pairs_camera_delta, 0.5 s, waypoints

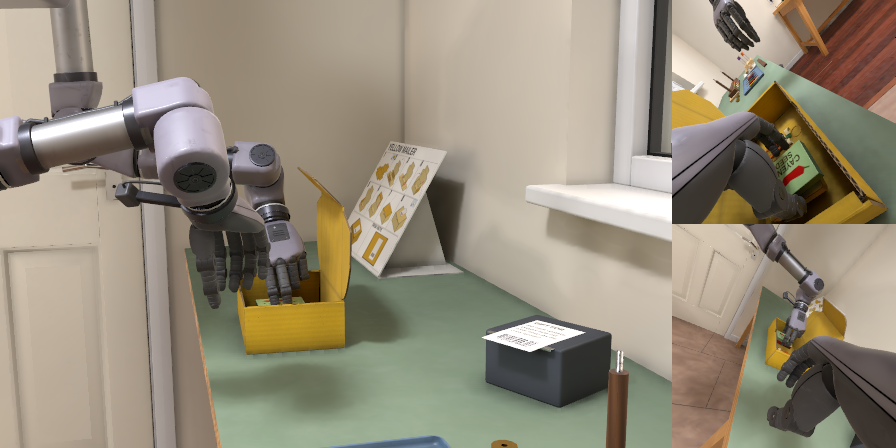R -144 81 980, 3 95 30, 15 -30 94, 35, tips 15 22 124, 23 72 125, 5 72 125, -13 72 122, -34 73 109. L -96 136 1333, 15 97 18, -18 -16 97, 64, tips 15 -7 125, 24 -86 126, 5 -85 125, -11 -40 65, -27 -37 59. Base. Camera 1180, -1 -99 -16

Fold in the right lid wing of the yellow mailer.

R: position x=+0 y=+0 z=+0 grip=-1 thumb thumb_x=+0 thumb_y=+0 thumb_z=+0 index index_x=+0 index_y=+0 index_z=+0 middle middle_x=+0 middle_y=+0 middle_z=+0 ring ring_x=+0 ring_y=+0 ring_z=+0 little little_x=+0 little_y=+0 little_z=+0 | L: position x=-5 y=-42 z=-8 grip=-2 thumb thumb_x=+0 thumb_y=-1 thumb_z=+0 index index_x=+0 index_y=+0 index_z=+0 middle middle_x=+0 middle_y=+0 middle_z=+0 ring ring_x=+0 ring_y=+0 ring_z=+0 little little_x=+0 little_y=+0 little_z=-1 | base forward=+0 left=+0 turn_left=+0.0
